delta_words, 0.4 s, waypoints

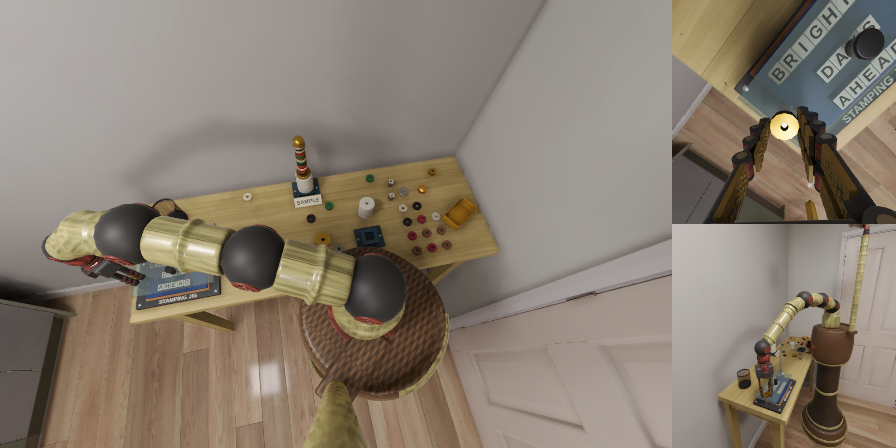R -700 977 269, 1 100 -1, 82 -1 -57, 33. Camera 1070, 1 90 43, 100 -1 0

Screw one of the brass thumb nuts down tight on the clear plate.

R right 1 near 1 tipaway 1 cw 54 close 5
